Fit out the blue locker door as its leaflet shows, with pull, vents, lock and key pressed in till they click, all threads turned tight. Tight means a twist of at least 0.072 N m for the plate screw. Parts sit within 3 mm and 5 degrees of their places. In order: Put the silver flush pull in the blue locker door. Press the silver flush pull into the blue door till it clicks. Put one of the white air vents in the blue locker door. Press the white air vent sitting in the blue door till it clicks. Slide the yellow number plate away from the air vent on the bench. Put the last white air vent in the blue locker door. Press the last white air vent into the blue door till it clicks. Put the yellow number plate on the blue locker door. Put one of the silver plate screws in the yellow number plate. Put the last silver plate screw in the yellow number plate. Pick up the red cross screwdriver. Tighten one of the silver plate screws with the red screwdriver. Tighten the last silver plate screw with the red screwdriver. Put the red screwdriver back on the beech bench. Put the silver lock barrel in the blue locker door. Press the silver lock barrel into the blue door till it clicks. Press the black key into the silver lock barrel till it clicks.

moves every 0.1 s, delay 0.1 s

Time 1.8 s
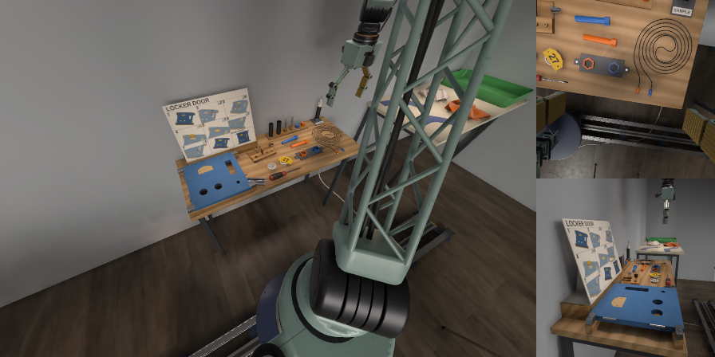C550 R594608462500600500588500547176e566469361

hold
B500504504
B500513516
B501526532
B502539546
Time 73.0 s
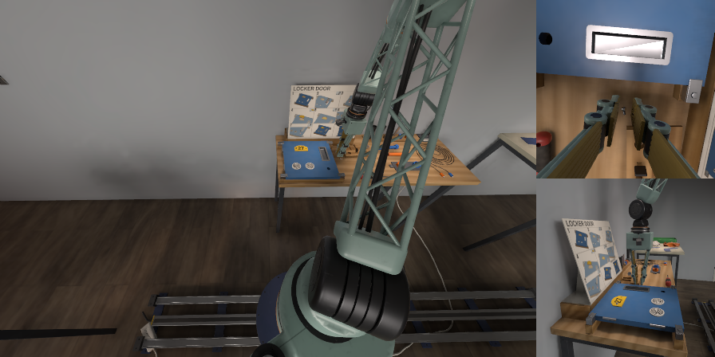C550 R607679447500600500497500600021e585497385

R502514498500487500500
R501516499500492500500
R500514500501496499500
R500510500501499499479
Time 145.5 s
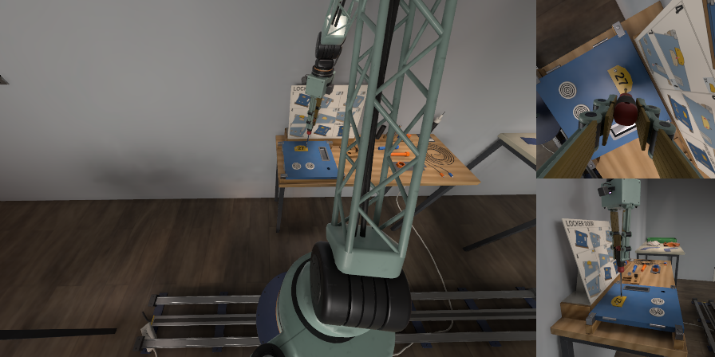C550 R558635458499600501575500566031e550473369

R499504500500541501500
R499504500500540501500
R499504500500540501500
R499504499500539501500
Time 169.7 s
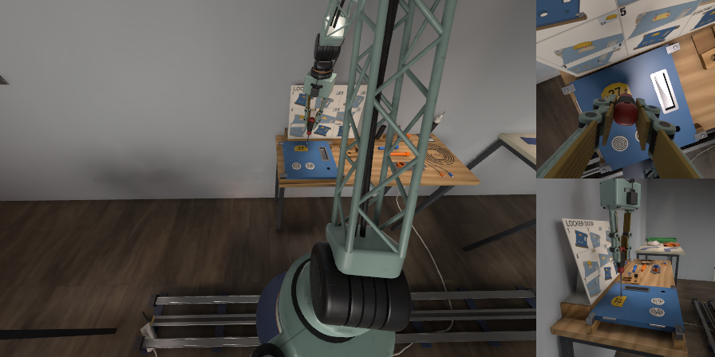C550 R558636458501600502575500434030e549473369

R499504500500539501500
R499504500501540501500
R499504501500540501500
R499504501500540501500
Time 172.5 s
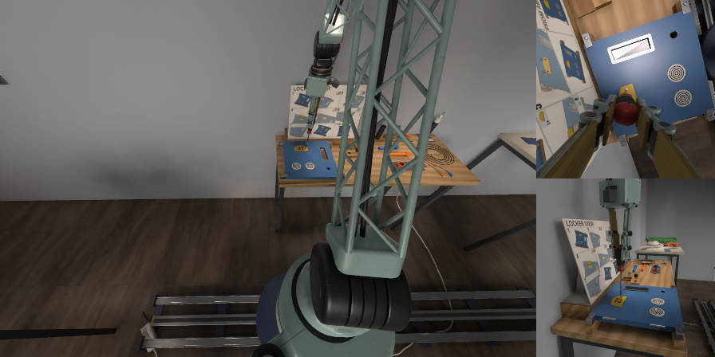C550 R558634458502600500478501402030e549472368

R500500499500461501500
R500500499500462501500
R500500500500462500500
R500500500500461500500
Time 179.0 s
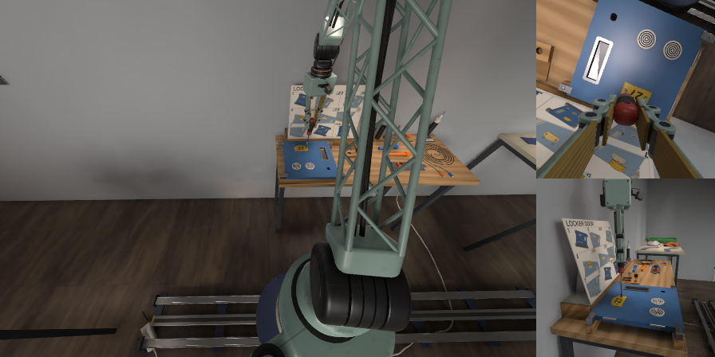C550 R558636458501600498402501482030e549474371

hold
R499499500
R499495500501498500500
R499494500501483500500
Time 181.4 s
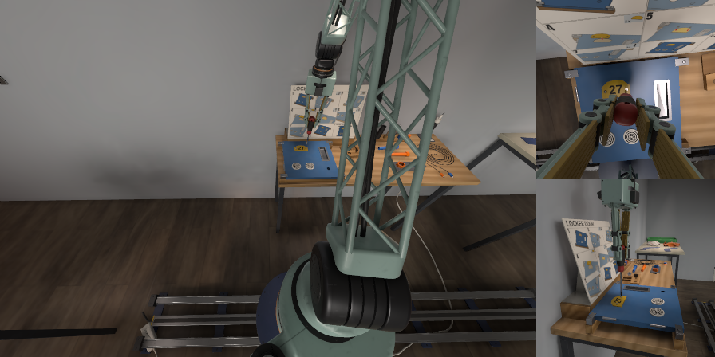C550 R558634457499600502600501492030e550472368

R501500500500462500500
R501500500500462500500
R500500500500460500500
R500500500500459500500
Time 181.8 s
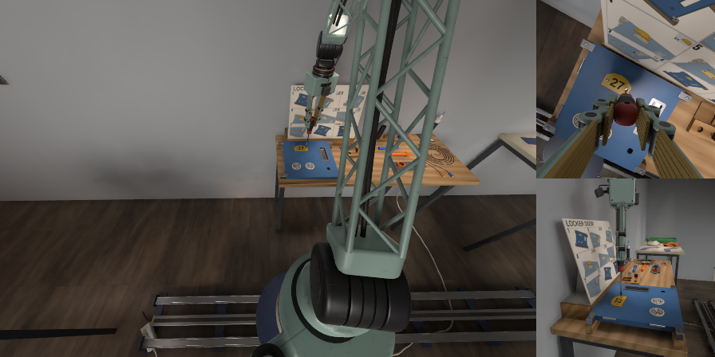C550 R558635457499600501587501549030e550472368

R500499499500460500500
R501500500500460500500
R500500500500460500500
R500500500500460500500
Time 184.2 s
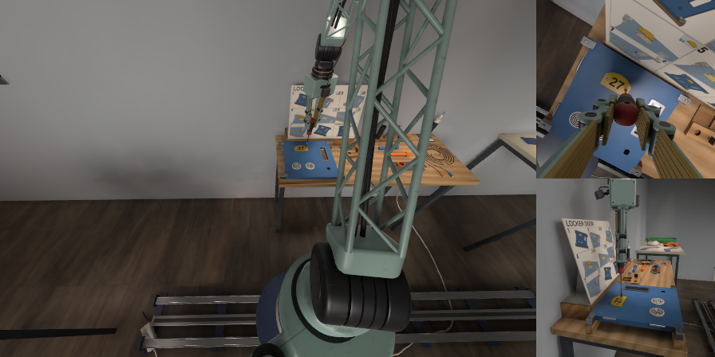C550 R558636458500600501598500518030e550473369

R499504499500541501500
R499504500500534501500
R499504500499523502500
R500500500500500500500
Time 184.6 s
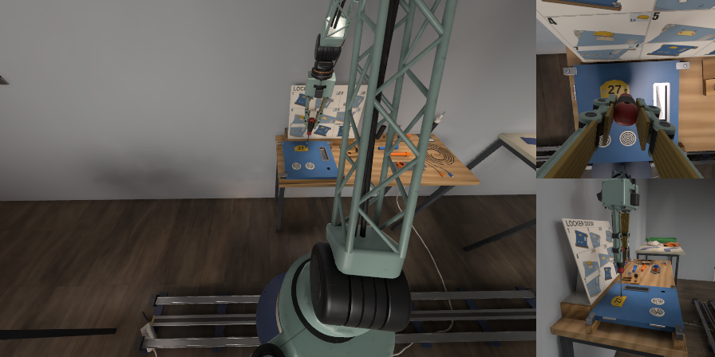C550 R558636457501600502597500475030e549473369

hold
hold
R500500500500500500500
R500500500
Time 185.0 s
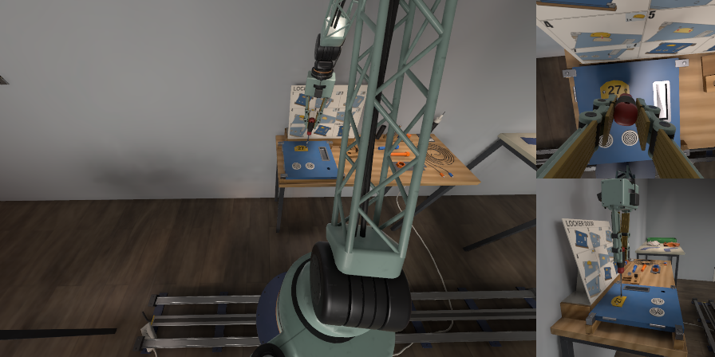C550 R558636457501600502598500479030e549473368

hold
R500501500500506500500
R500503500500515501500
R500504500500520501500
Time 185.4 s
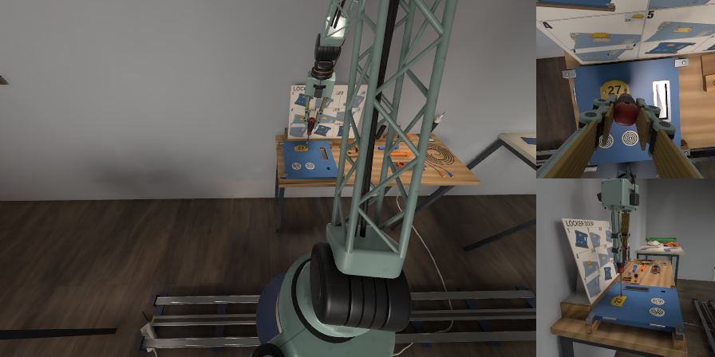C550 R558636457501600502595500469031e550473369

R499504500500521501500
R500500500500496500500
hold
hold
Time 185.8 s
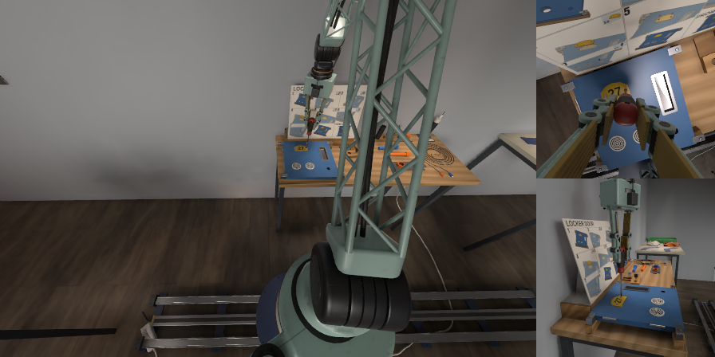C550 R558636457501600502594500466030e550473368

hold
hold
R499500500500497500500
R499499500500495500500
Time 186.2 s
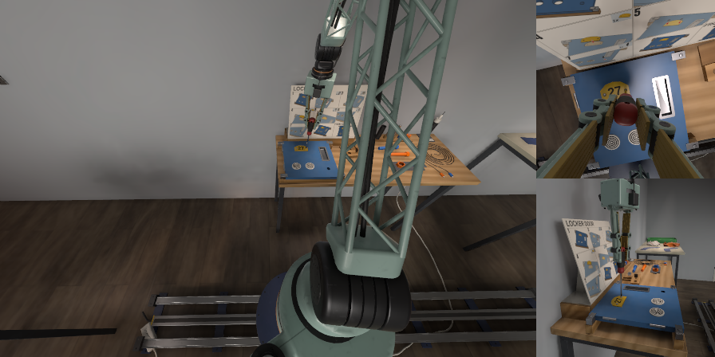C550 R558636457500600502594500466030e550473368

R499496500
R501492499500499501509
R509489496501502501500
R520487491501506500500
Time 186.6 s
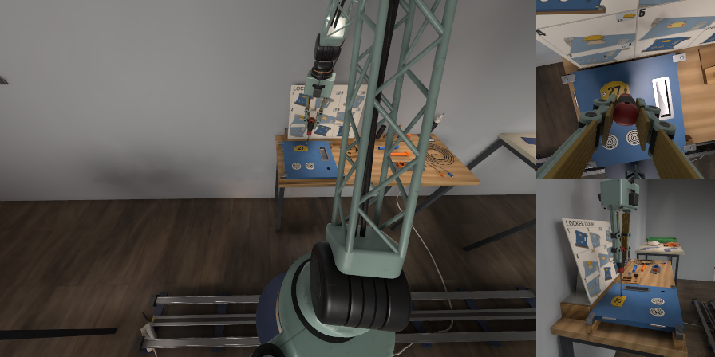C551 R558635457500600502595500469031e550471366

R534495485502511499500
R543501481502514499500
R548500479503516498500
R550501479503517497500
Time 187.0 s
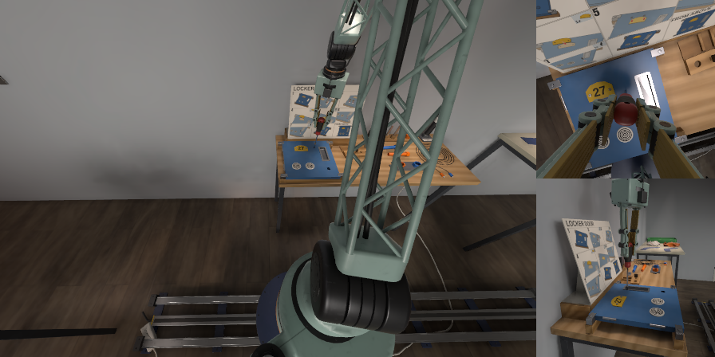C550 R574633450501600506588502453031e559467360

R550501478502517496500
R550501478502517496500
R549500478502517495500
R550500478502516495500
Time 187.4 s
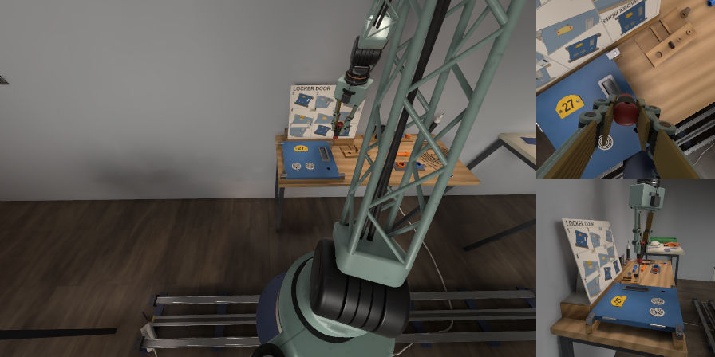C550 R596634441506599510573502432031e568464353

R550500479501516495500
R550501478501517495500
R550501479501517495500
R550500478501517494500
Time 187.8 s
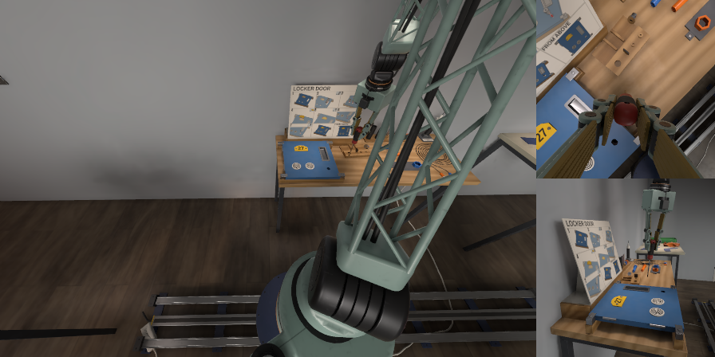C550 R617634431513599510555502416031e576463348

R550501478501517494500
R550501478500517494500
R550501479500517495500
R550501479500517494500
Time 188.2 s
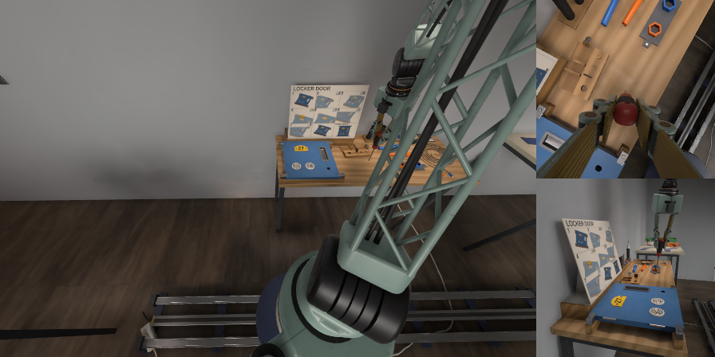C550 R642634420521597507529501404031e585464345

R550504479500517494500
R548509480500516494500
R540521484499514495500
R530531488499510495500
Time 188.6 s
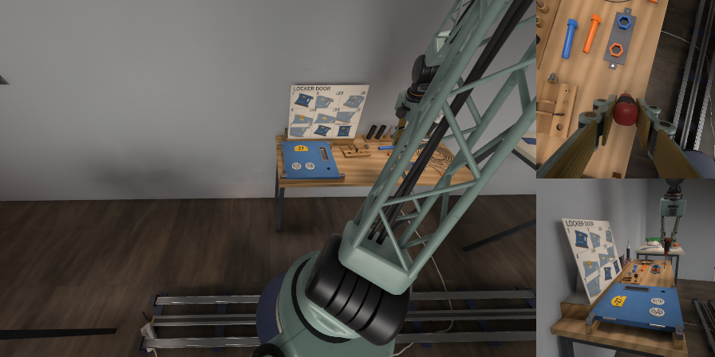C550 R660637412527596503508501400031e595468346

R517533494499506496500
R506528497
R496520499500500499500
R489514501500500501500
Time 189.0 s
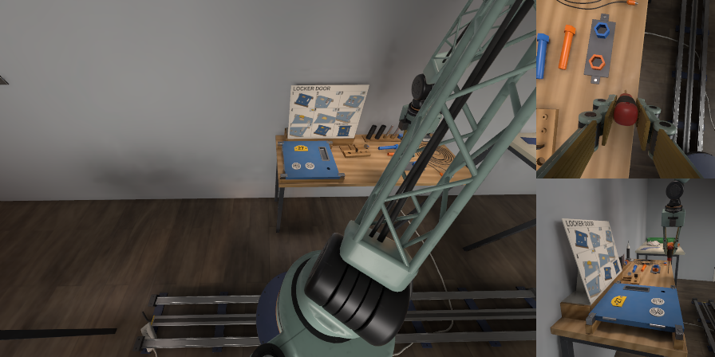C550 R666650409530595500500500400031e601475353

R481512500500500504500
R477516500500500506500
R475517500500500506500
R475517500500500507500
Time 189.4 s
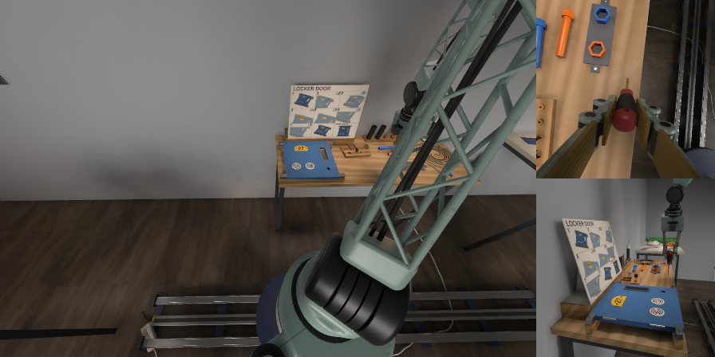C550 R658656409526597500500500400031e599476355

R476518500500500507500
R478520500500500507500
R480522500500500507500
R482524500500500507500
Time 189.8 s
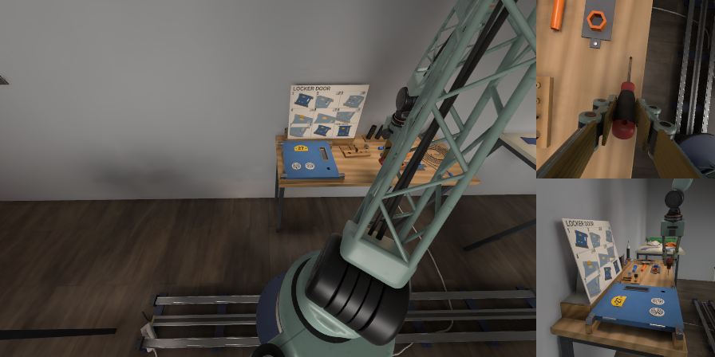C550 R648664410518598500500500400031e601480360

R484524499500500507500
R486525499500500507500
R488526500501500506500
R491525500501500506500
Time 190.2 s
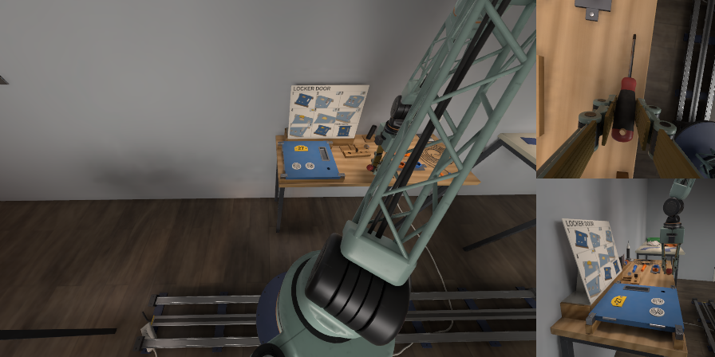C550 R641675410509600499500499400031e605487365

R493522499501500505500
R496518500500500505500
R497514500500500504500
R498511500
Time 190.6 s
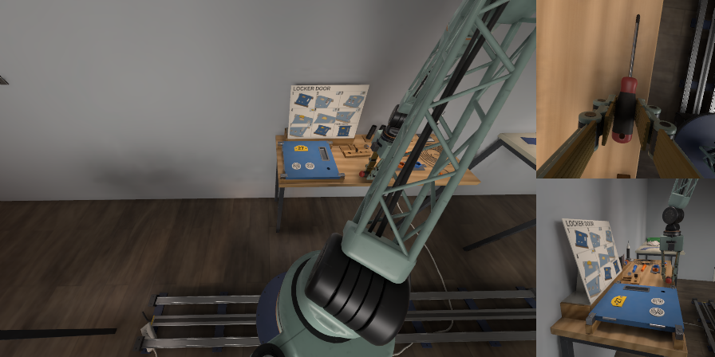C550 R638685410501600499500499400031e609493369

R499506500501500501500
R500502500
hold
hold
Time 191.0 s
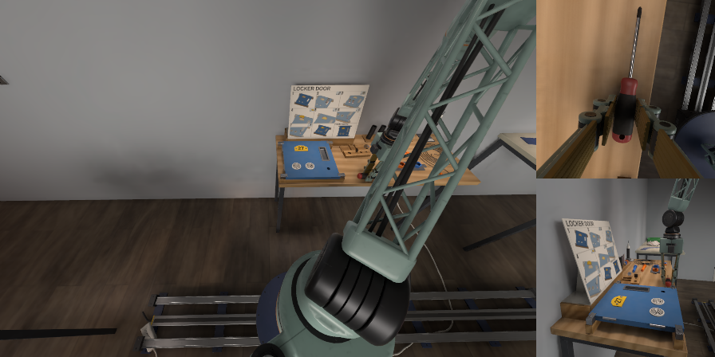C550 R638686410500600500500500400031e611494369

R500501500500500500520
hold
hold
hold
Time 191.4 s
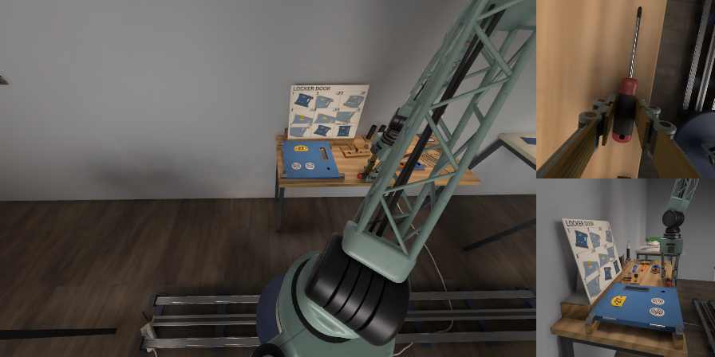C550 R638687410500600500500500400047e611495369

hold
hold
R500495500
R500485500
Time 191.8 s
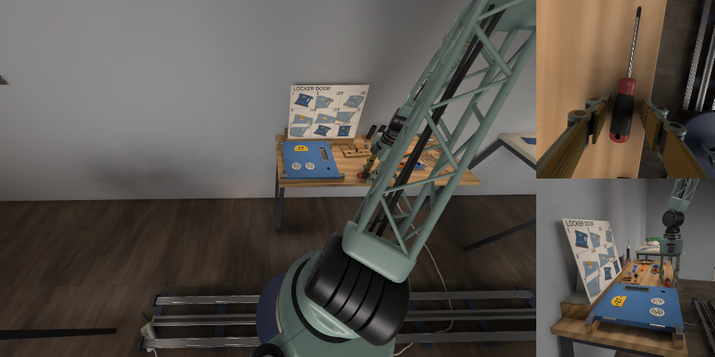C551 R638686409500600500500500400051e610494369

R501477501
R501474503499499500500
R505473511499498501485
R509472524498496503500
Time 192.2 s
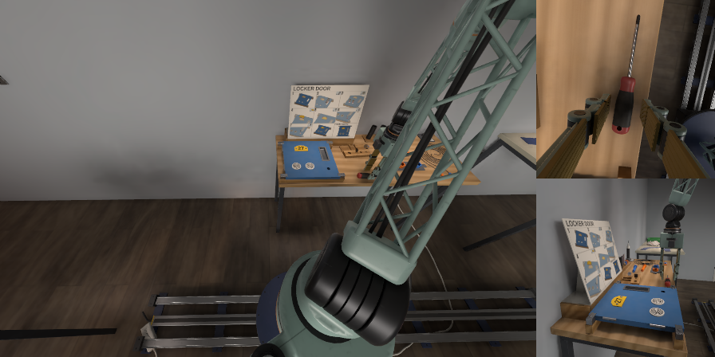C550 R639677411500600500501500400051e607487364

R514477537496495505500
R517487546496493505500
R519495550496492505500
R519497550496492505500
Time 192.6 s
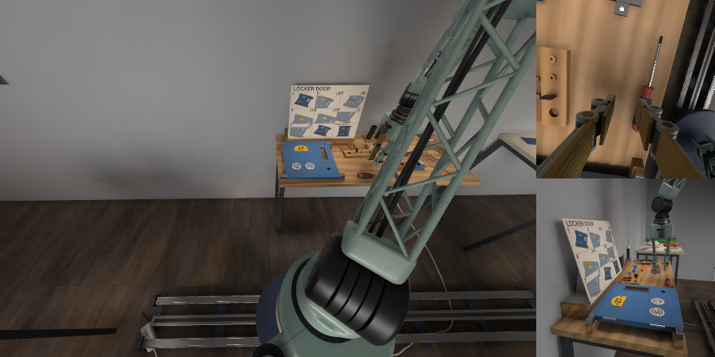C550 R645668427494600494510495401036e609495370

R520498551497493505500
R520498551497493505500
R519497549498493504500
R518498548498493503500
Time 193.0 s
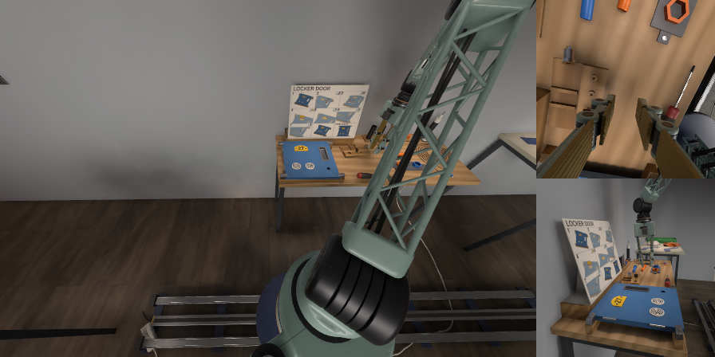C551 R654665451486598485523488403036e615513383

R518498544498493503500
R516500541498494503500
R514500537498495503500
R511503531498496502500
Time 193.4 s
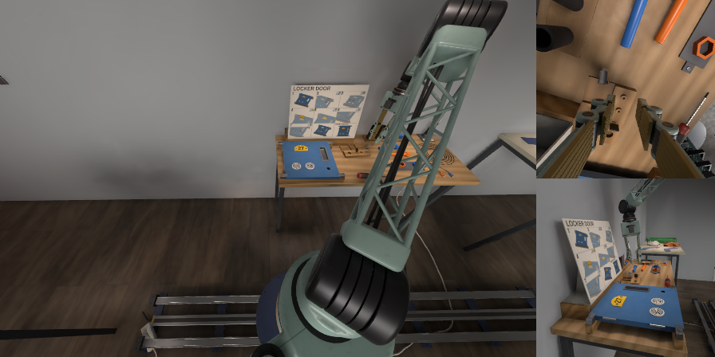C550 R662663469483596478532485407036e619537394

R508509523499496501500
R505509513
hold
R501501501501500500500
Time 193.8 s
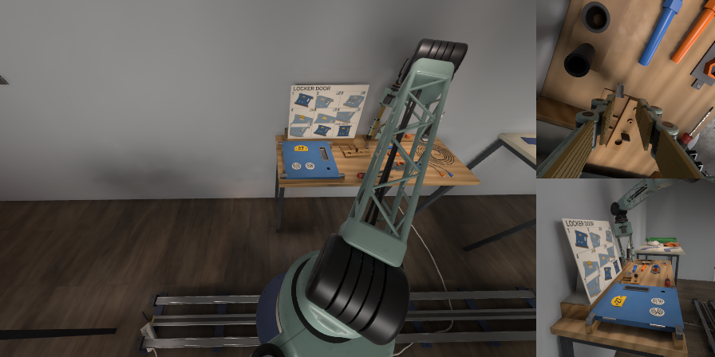C550 R664666475482595476536484408036e621550399

hold
hold
R494510499
R488520498
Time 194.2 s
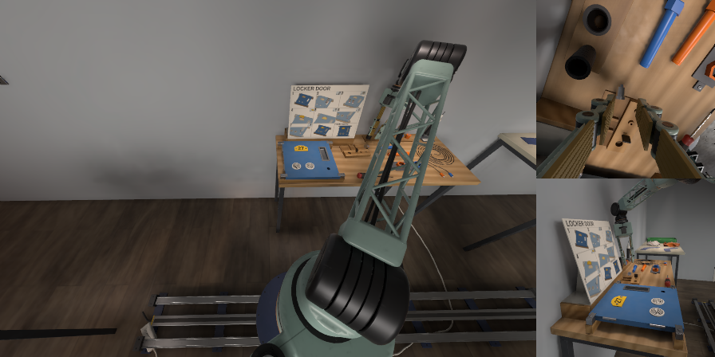C550 R664666475482596477536484408036e620549399

R485527497500499500500
R487525496
R490523496
R492520496
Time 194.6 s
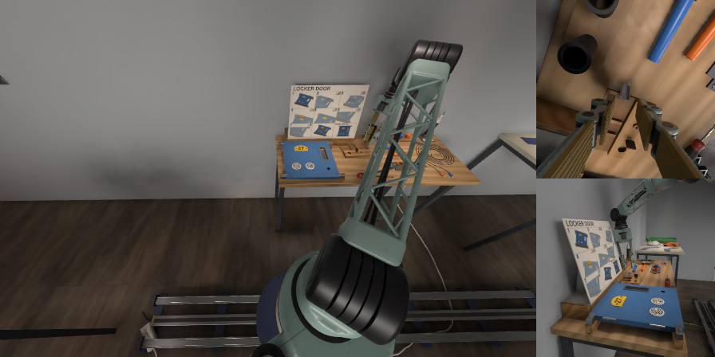C550 R658678473482596476537484408036e618550400

R495515497
R497510498
R499505499
hold
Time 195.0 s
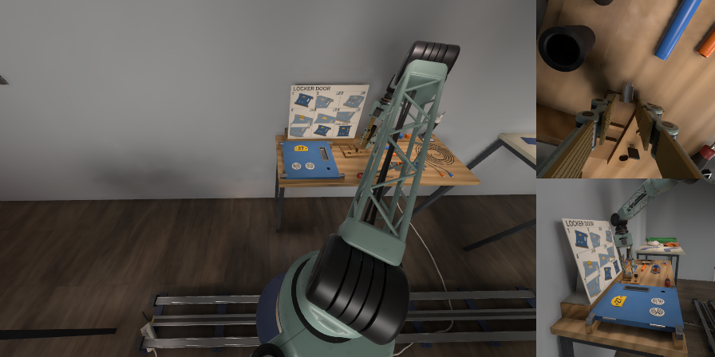C550 R656683472482596477537484408036e618550400

hold
R500500500500500500486
hold
hold
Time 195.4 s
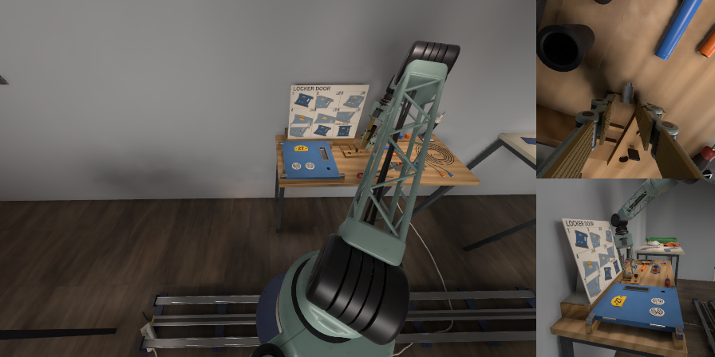C550 R656683472483596477537484408031e618550400

hold
hold
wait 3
R500489500
R500475500
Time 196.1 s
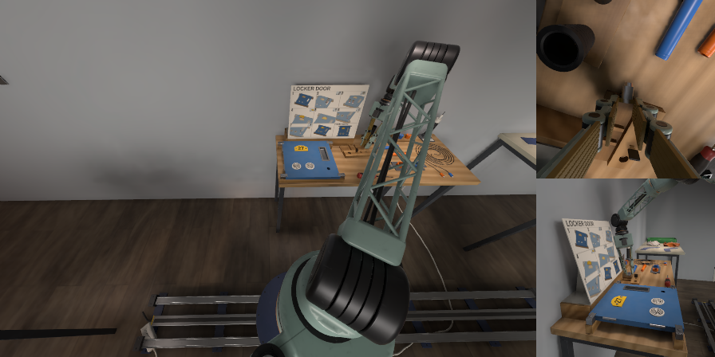C551 R656680472482596476537484408024e618549400

R500461499500499500500
R498455498500496500500
R492454494500489502500
R487457489499482503500
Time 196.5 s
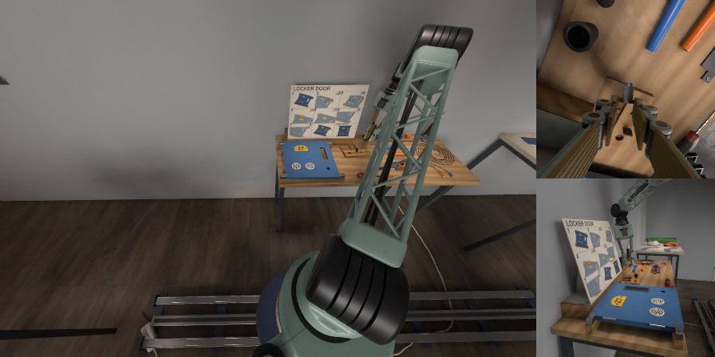C550 R655663471484596476544486411024e615537397

R483473485498476504500
R481487483497472505500
R480497482496470505500
R480499481496470504500
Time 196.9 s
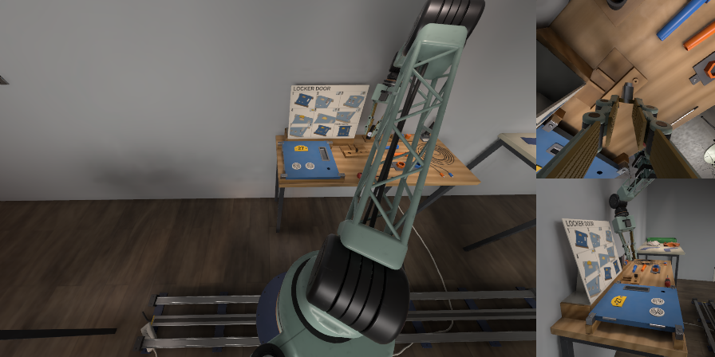C550 R647656464489594469576488436024e607526395

R480500482496470503500
R480499482495470503500
R479500482495471503500
R480499482495471503500
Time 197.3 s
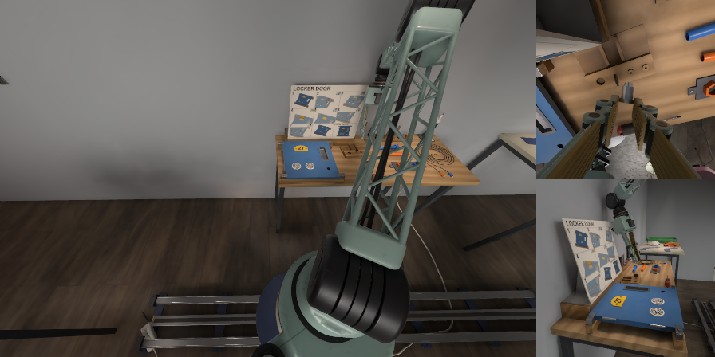C550 R637656455502592461598490481024e597518395

R480499482494470502500
R480499483494470501500
R480499482494471501500
R480498482495471501500
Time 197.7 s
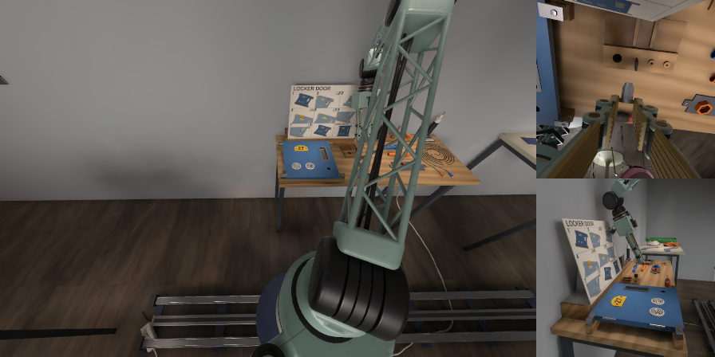C550 R630655448516590459597492521024e585509394

R480500483495471500500
R480499483495471499500
R480499483494471499500
R479498482494471499500
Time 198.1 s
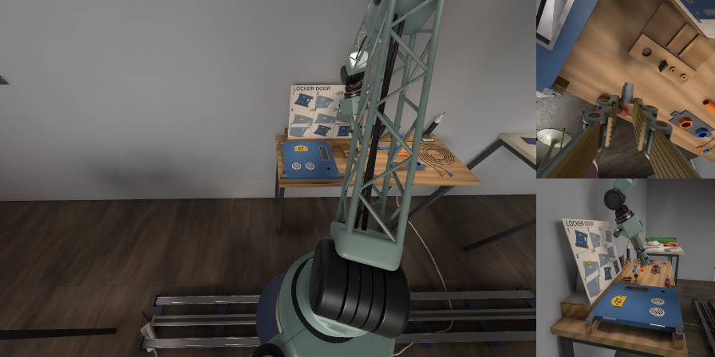C550 R620655440537586465575495566024e571499390

R480498483495471498500
R480498483496471498500
R480499483496472497500
R480500483496472497500
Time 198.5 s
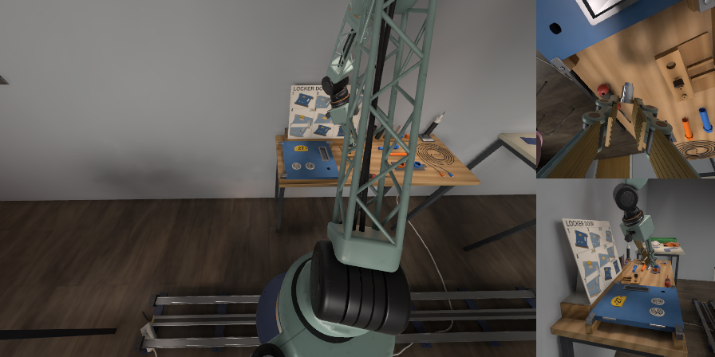C550 R612655433552583478544496590024e558488384

R480506483496472497500
R481513484497474497500
R485527488498479498500
R490538492498486499500
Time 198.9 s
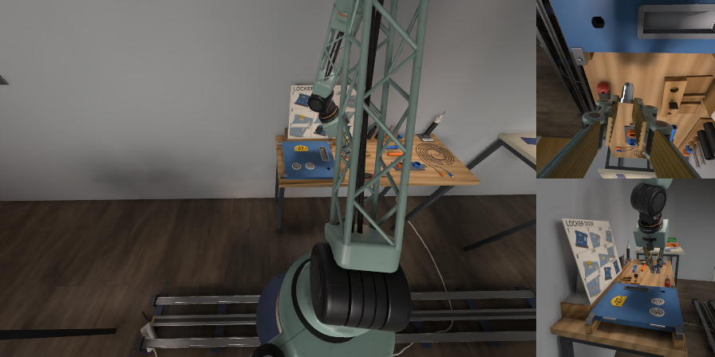C550 R605661427561579498506499600024e549485383

R495538496498493500500
R498529498499498500500
R498515498
R496505500500500501500
